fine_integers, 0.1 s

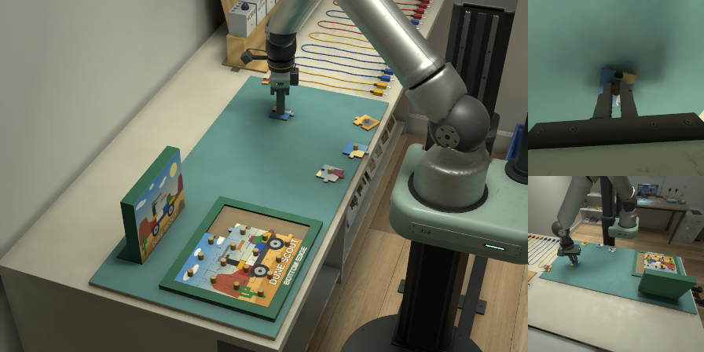R -239 -465 33, 0 0 -100, -96 -28 0, 10. Camera 1342 67 1115, -74 -27 -62, -34 94 -1
-23888,-46468,3325,-25122,18799,-13,1046

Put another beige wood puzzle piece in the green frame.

-23691,-46457,4790,-25043,18912,-13,44
